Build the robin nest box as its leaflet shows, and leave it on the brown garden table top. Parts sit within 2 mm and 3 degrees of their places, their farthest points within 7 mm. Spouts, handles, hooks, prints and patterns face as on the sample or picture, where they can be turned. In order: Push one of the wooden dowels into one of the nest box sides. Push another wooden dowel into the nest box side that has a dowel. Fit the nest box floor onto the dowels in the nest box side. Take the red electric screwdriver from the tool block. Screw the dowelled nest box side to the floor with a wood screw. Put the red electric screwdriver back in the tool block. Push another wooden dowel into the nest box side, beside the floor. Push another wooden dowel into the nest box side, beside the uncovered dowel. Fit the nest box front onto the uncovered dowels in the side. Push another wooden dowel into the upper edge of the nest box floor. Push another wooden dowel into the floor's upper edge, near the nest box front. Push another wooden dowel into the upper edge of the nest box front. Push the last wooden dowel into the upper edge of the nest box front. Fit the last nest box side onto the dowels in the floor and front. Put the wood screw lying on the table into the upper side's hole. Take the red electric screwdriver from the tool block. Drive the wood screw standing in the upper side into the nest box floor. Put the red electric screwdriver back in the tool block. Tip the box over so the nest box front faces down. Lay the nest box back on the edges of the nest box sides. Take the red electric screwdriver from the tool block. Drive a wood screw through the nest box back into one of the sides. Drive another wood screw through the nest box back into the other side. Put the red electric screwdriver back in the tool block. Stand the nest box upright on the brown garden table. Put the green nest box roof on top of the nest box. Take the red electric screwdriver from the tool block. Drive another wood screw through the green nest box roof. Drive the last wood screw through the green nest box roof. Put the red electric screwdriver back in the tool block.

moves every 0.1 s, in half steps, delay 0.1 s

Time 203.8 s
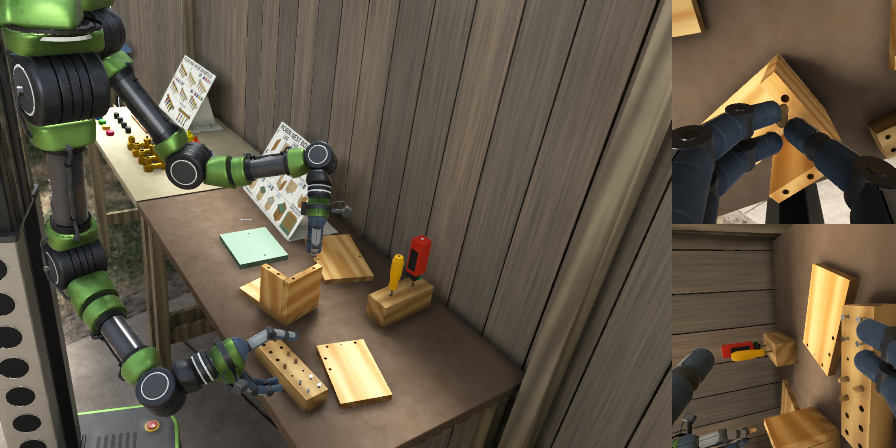C528 R491690456587530540477595478096t500443645i512556646m488556647e380662487 L503683551501600500504500400000t500509646i512490647m488492646e418643578

hold
hold
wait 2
L498502501502500499500
L497506499504500499500
L497508499506500498500
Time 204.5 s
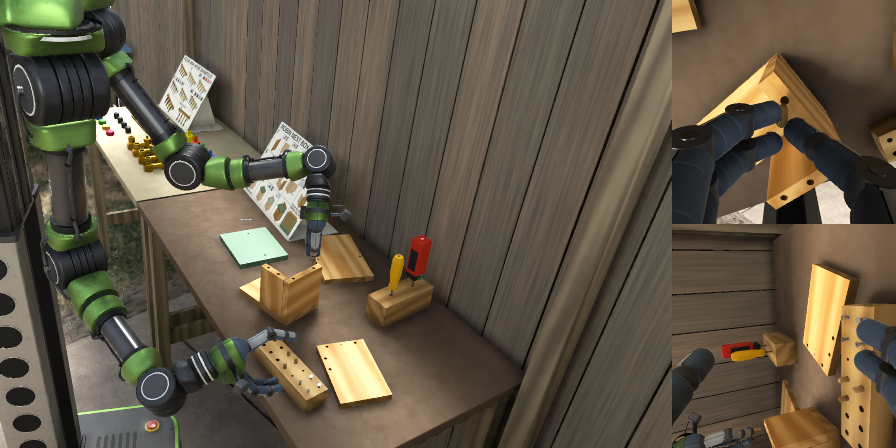C528 R491690456587530540477595478096t500443645i512556646m488556647e380662487 L503685551501600500504500400000t500509646i512490647m488492646e417644578

L497510497506500498500
L497512499505500496500
L497514499505500496500
L498518501
L498518501
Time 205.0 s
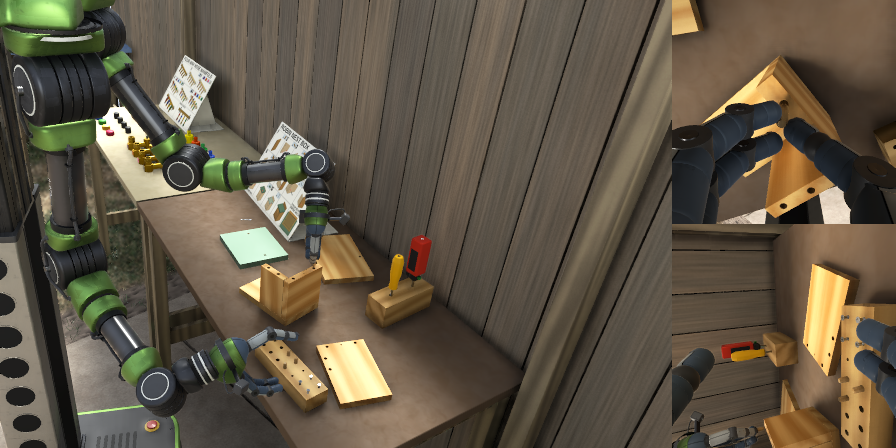C528 R491690456587530540477595478096t500443645i512556646m488556647e380662487 L503688551502600504504503400000t500509646i512490647m488492646e416645577

hold
hold
hold
hold
hold
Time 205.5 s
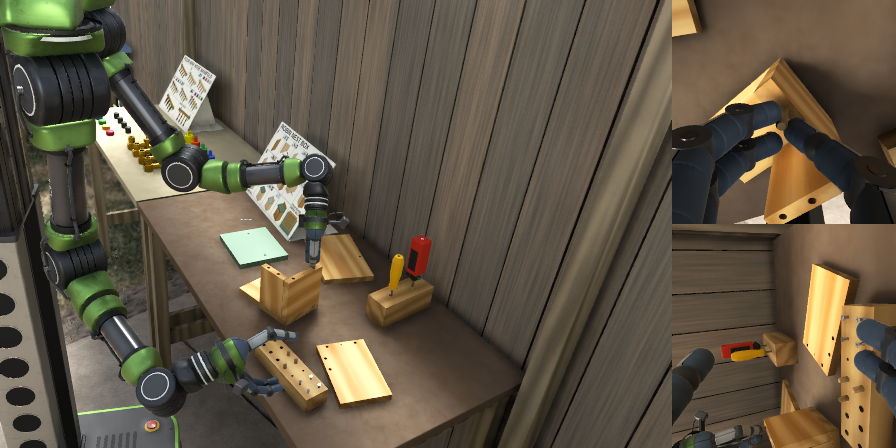C528 R491690456587530540477595478096t500443645i512556646m488556647e380662487 L503690551503600505504504400000t500509646i512490647m488492646e416645577

hold
Lt500499500i500501500
Lt500499500i500501500
Lt500502500i500498500m500498500
Lt500503500i500497500m500497500
Lt500505500i500496500m500495500
Lt500506500i500496500m500495501
Li500498500
Li500500499
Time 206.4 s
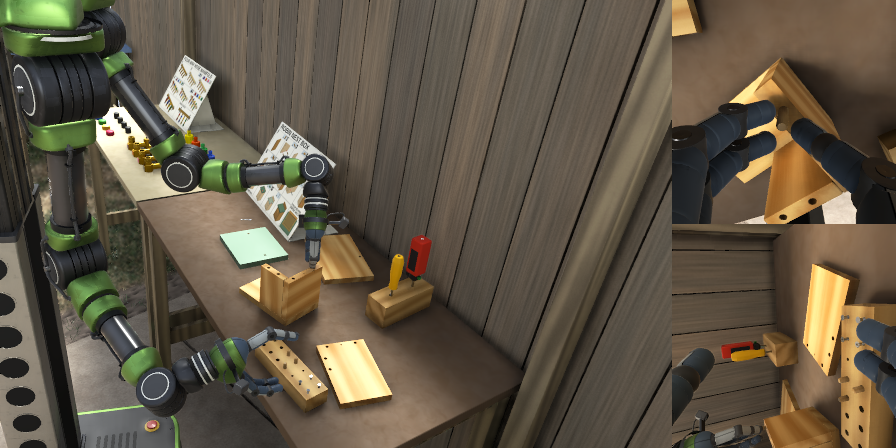C528 R491690456587530540477595478096t500443645i512556646m488556647e380662487 L503690551503600505504504400012t500515646i512485647m488487646e416645577

hold
Lm500499500
L498492501t500500499
L498480501
L498472505498500501500
L501470513497500503500
L502478523495500504500
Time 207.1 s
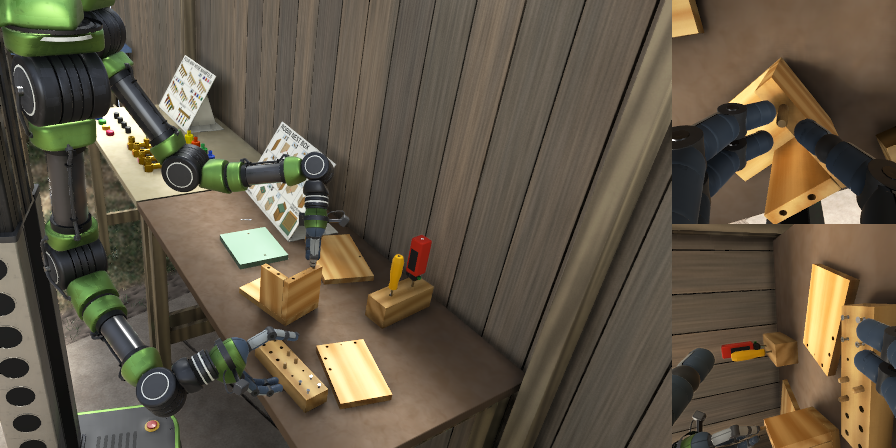C528 R491690456587530540477595478096t500443645i512556646m488556647e380662487 L503688551503600504504504400013t500516645i512486646m488486647e416645577

L508488531493500505500
L505502530493500505500
L504518522
L501528513
L498536507t500499500
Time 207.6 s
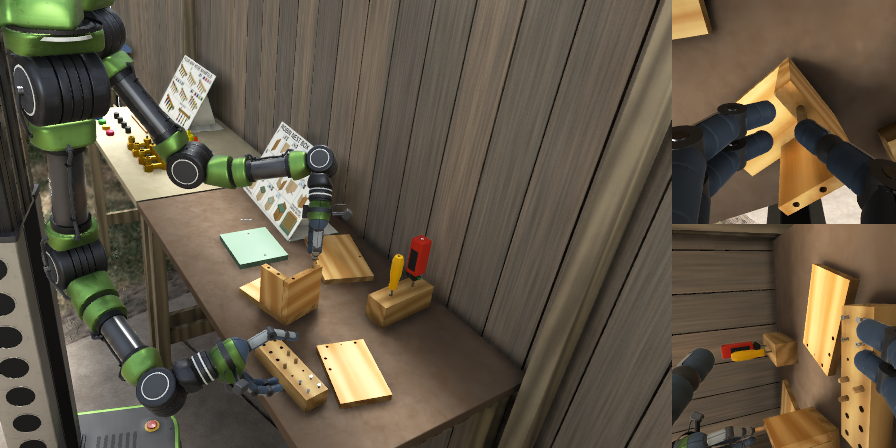C528 R491690456587530540477595478096t500443645i512556646m488556647e380662487 L504686555500600501504501400014t500517645i512486646m488486647e418643579

L497538503
L497536503t500498500
L498532505t500498501
hold
hold
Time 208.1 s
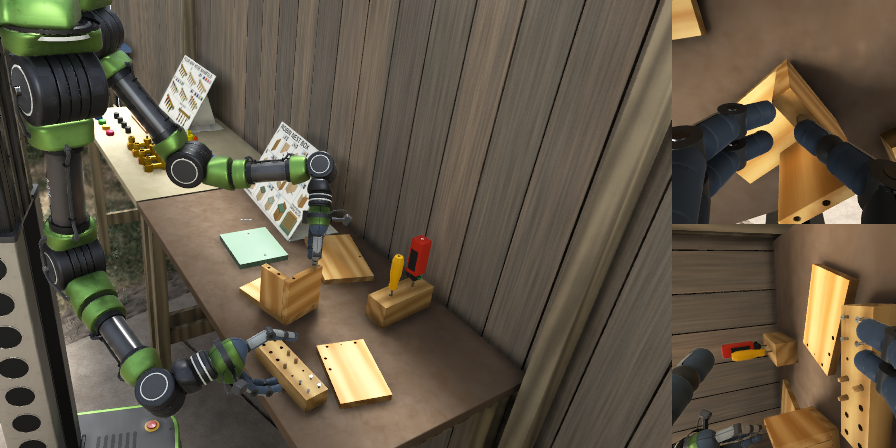C528 R491690456587530540477595478096t500443645i512556646m488556647e380662487 L505691555500600499504499400012t500515645i512486646m488486647e418643580

hold
L496498506
L498476505
L504458494504498505500t500500501
L516444474504498511500
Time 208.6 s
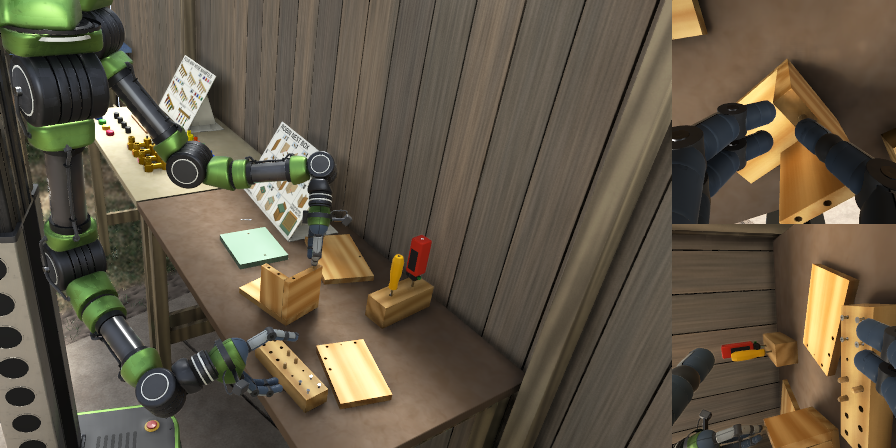C528 R491690456587530540477595478096t500443645i512556646m488556647e380662487 L505690556499600500504500400013t500516646i512486646m488486647e418644580

L530450445505498519500
L543466423505498528500
L547472423495496530500t500500499
L543474436485494527500
L527492442480488514500
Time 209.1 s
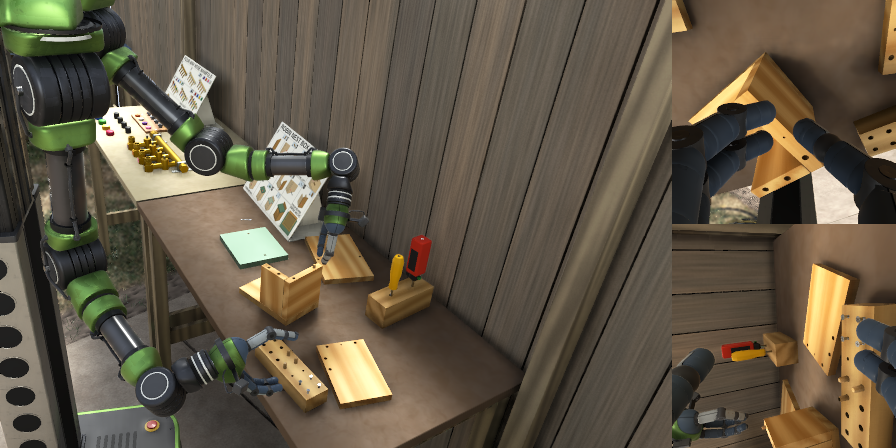C528 R491690456587530540477595478096t500443645i512556646m488556647e380662487 L512682545485599501506501400012t500515646i512486646m488486647e431631575

L508514439482482503500
L484540420491476495500
L466556404501474491500
L452564390507474491500
L444566385511476489500
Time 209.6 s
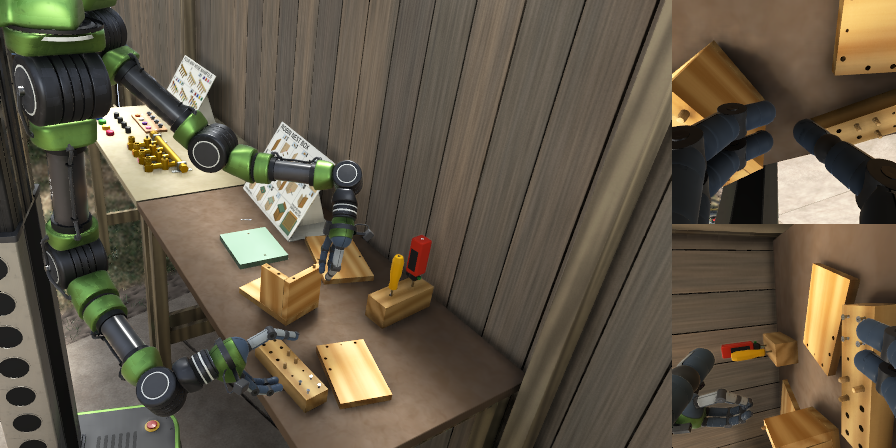C528 R491690456587530540477595478096t500443645i512556646m488556647e380662487 L512687530484598491519495402012t500515645i512486646m488486647e434627570

L437562383512476487500
L432558383512478487500
L427552385511480485500
L424548388509480484500
L426544400507484484500
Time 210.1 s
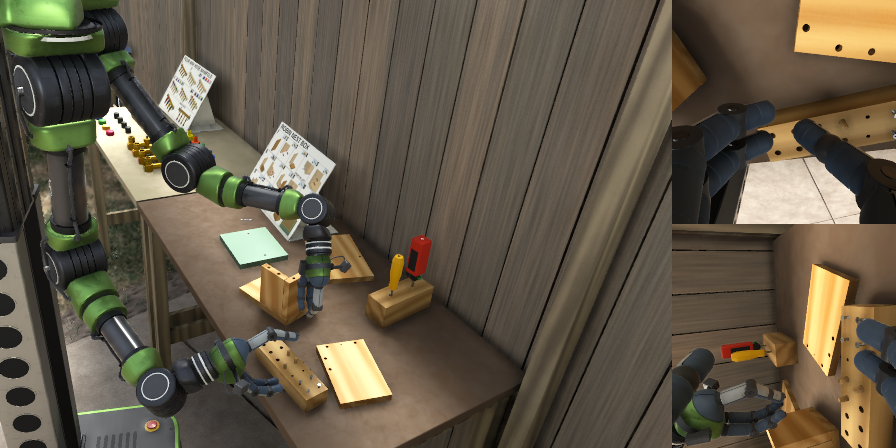C528 R491690456587530540477595478096t500443645i512556646m488556647e380662487 L501699507492600498533501406012t500515645i512486646m488486647e422637560

L437540415503486486500
L456542442
L472542468500496494500
L487532488
hold
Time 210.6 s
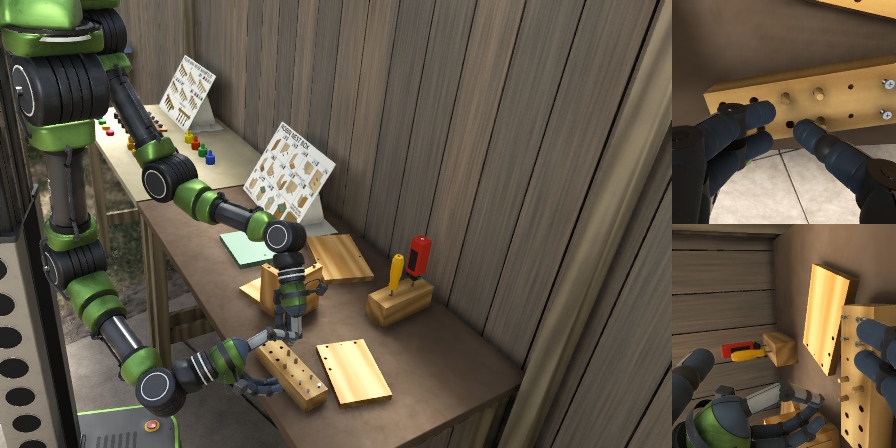C528 R491690456587530540477595478096t500443645i512556646m488556647e380662487 L492708494499600500540500408012t500515645i512486646m488486647e412642554

hold
L496502501
hold
hold
L498514501
L499530503
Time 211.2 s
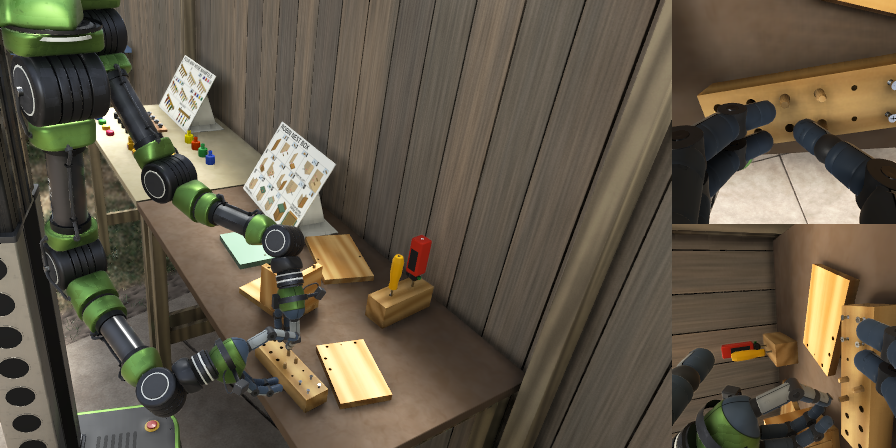C528 R491690456587530540477595478096t500443645i512556646m488556647e380662487 L492709493500600500540500408012t500515645i512486646m488486647e411643554

L499538503
L499536503
L498528501
L498520501
L498512501
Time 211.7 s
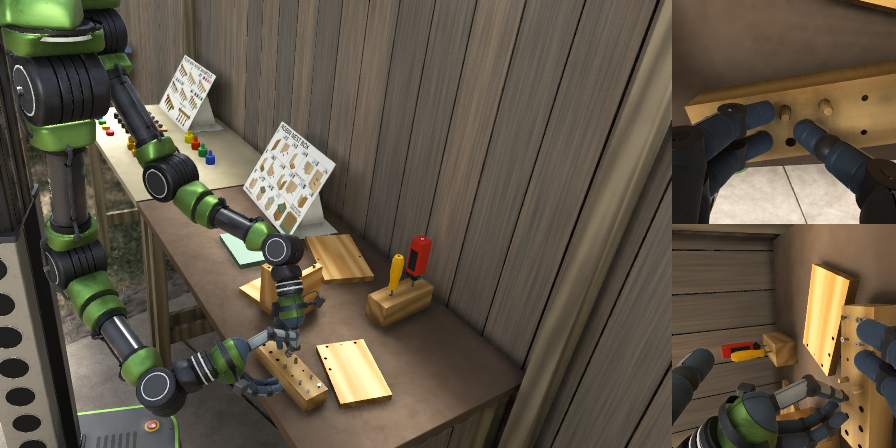C528 R491690456587530540477595478096t500443645i512556646m488556647e380662487 L492715494499600500540500408012t500515645i512486646m488486647e413642553

hold
hold
hold
hold
Lt500496500i500504500m500505500
hold
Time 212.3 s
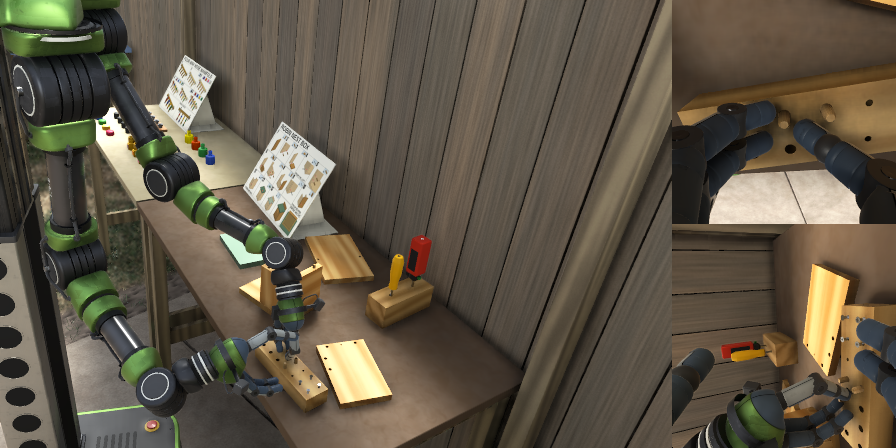C528 R491690456587530540477595478096t500443645i512556646m488556647e380662487 L492717494500600500540500408012t500515645i512486646m488486647e413641553

Lt500496500i500504500m500505500
Lt500496500i500505500m500505500
Lt500496500m500505500
Lt500500501i500501500m500502500
Lt500500499m500499499
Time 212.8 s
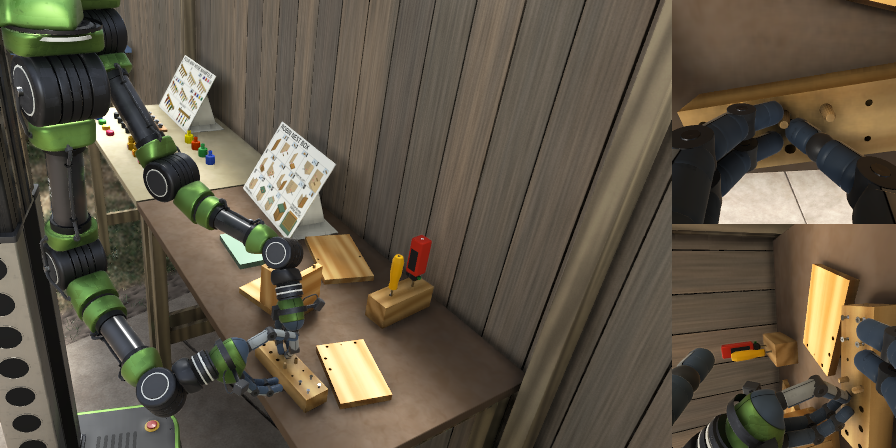C528 R491690456587530540477595478096t500443645i512556646m488556647e380662487 L492717493500600500540500408001t500510646i512491647m488493647e413641553

Lt500500499
Lm500499500
Lt500499500
Lm500501500
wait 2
L496494501i500501499
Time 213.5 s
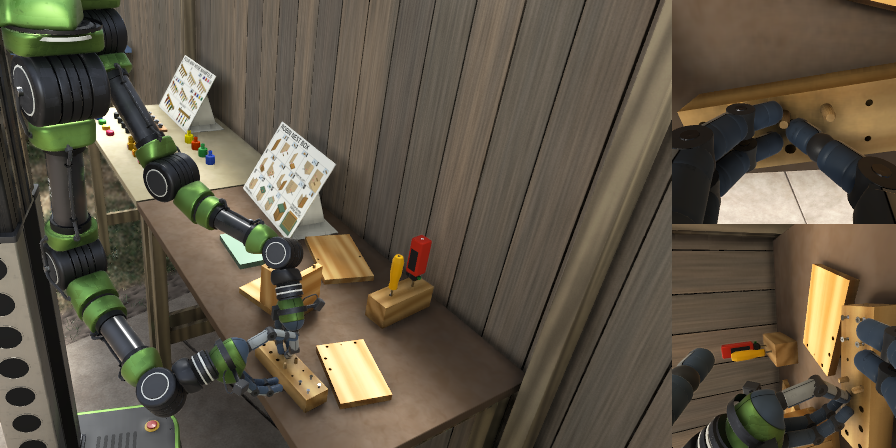C528 R491690456587530540477595478096t500443645i512556646m488556647e380662487 L492717493500600500540500408001t500510645i512490647m488493646e413641553

L496486501
L496464501
L494442502
L481418501498502494500
L460404503496506489500
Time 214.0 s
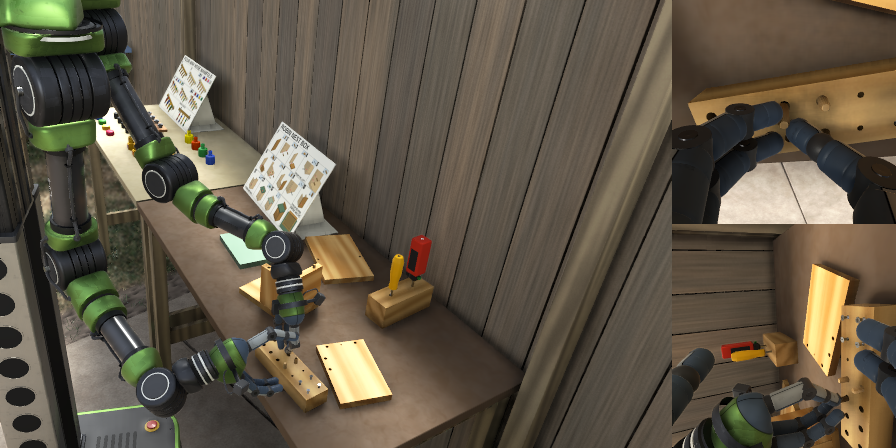C528 R491690456587530540477595478096t500443645i512556646m488556647e380662487 L492712493500600500540500408001t500510645i512490646m488493646e412642554

L432402507495510483500
L406406511495514476500
L388416516495516472500
L381420519495518472500
L387414514494522479500
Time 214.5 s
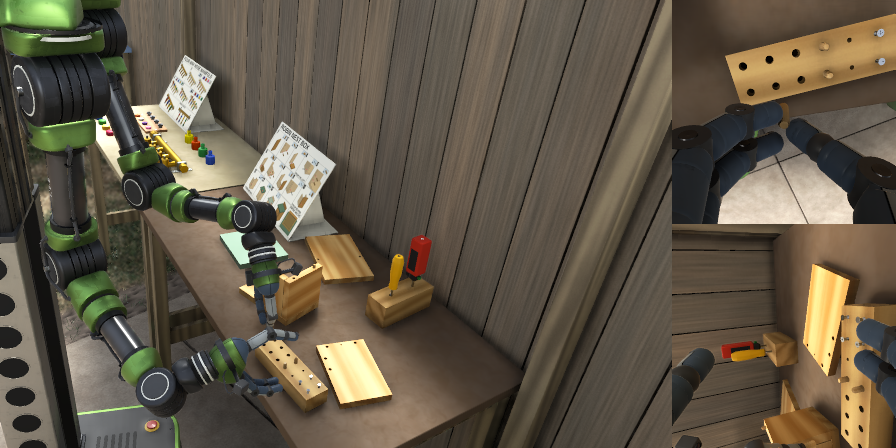C528 R491690456587530540477595478096t500443645i512556646m488556647e380662487 L478694494513599496532492406001t500510645i512490646m488493646e397653560

L400408507494524490500i500501500
L428408503492524501500
L453418501491522510500
L477444501
L489468500497510508500
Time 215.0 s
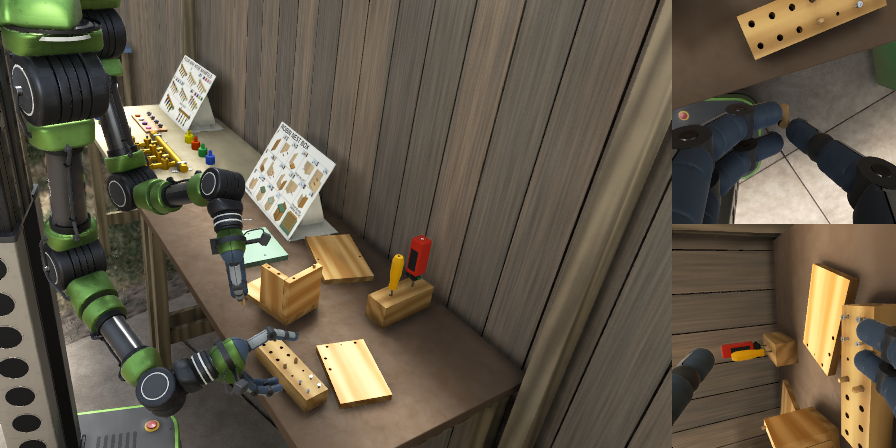C528 R491690456587530540477595478096t500443645i512556646m488556647e380662487 L463678495517598489518486403001t500510645i512490647m488493646e385658566

L494486500
hold
hold
hold
hold
B500498505
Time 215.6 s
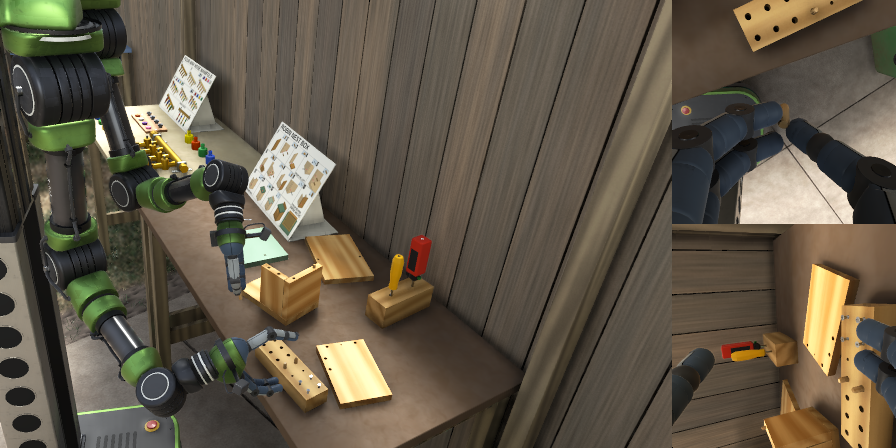C528 R491690456587530540477595478096t500443645i512556646m488556647e380662487 L462675495514598487515485402001t500510645i512490647m488493646e387657565

B499494514
B499489526
B498485536
B498482546
B497478554
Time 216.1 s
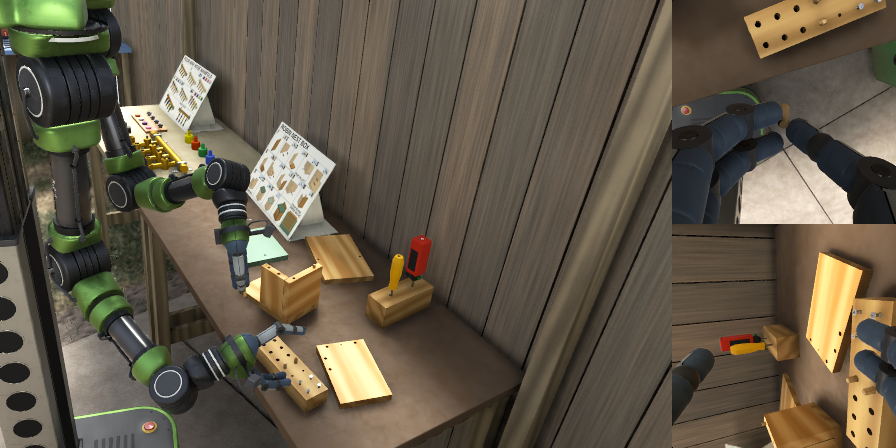C528 R496690462584530545478595477096t500443645i512556646m488556647e383662485 L465675498515598488522485404001t500510645i512490647m488493646e385657564

B498474562
B498471569
B498470575
B497468580
B498466583
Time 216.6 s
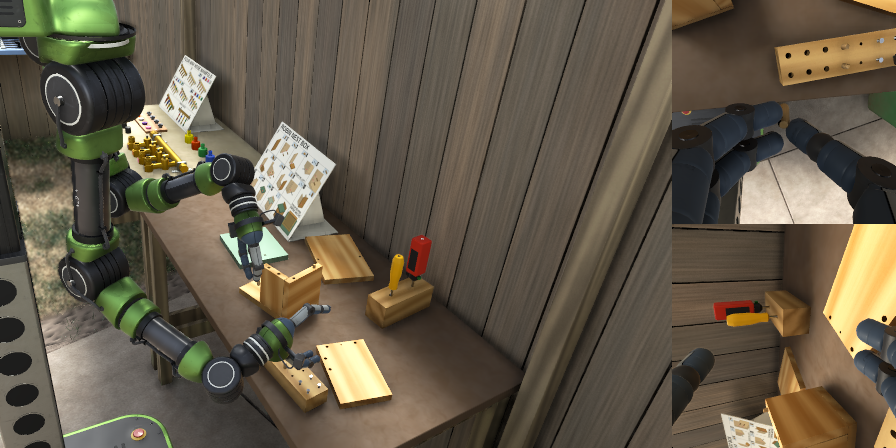C528 R510690481571530563484595472096t500443645i512556646m488556647e395662479 L471675510517598492543485411001t500510645i512490647m488493646e379657556

B498465584
B498466584
B497467583
B498468580
B498469576
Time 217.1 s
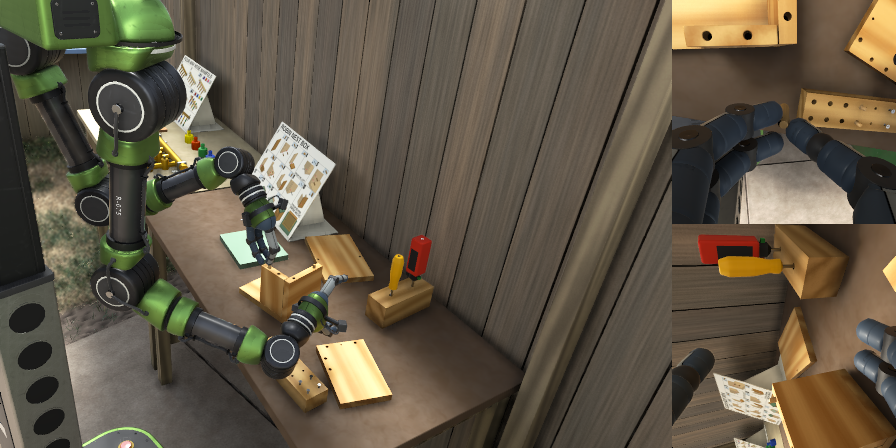C528 R521690512549530581493595469096t500443645i512556646m488556647e411662475 L475675528519598498567485428001t500510645i512490647m488493646e373657544

B498471571
B497474565
B498477556
L496498500 B498481547
B498484538
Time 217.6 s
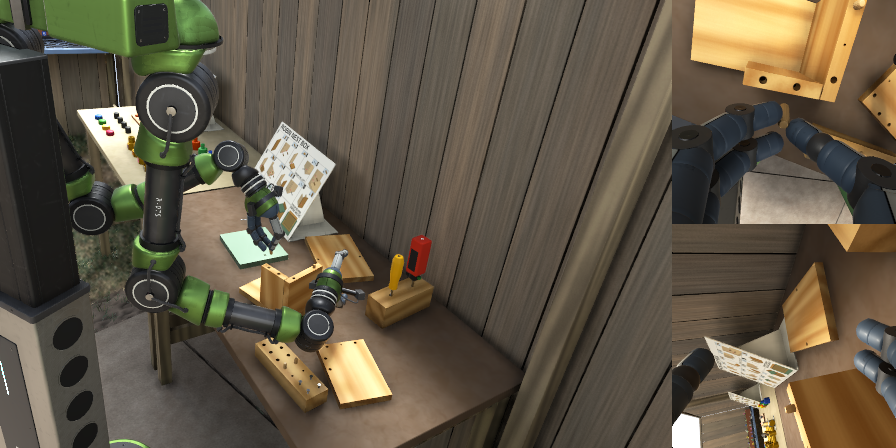C528 R523690538528530591501595468096t500443645i512556646m488556647e425662476 L474675543519598502583485446001t500510645i512490647m488493646e371657534

B498489528
B499493518
hold
hold
hold
